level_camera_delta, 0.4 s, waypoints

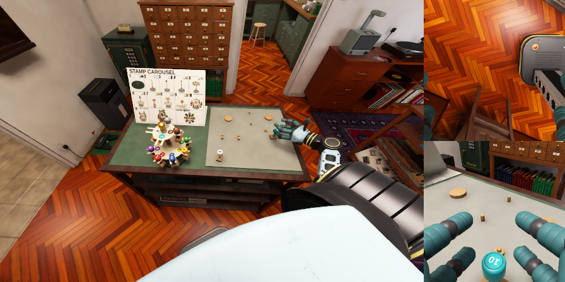R 341 516 492, -57 25 78, 81 0 59, 36, tips 19 -26 131, 19 26 131, -19 26 131, -19 -26 131. L -509 223 -54, 0 100 -1, 90 0 43, 112, tips 19 66 131, 19 -66 131, -19 -66 131, -19 66 131. Base. Head -26 52. Camera 621, 0 79 61, 100 0 0

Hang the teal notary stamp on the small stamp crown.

R500518499500499500501i500500500m500500500r500500500 L500500500501500500500 B500500500
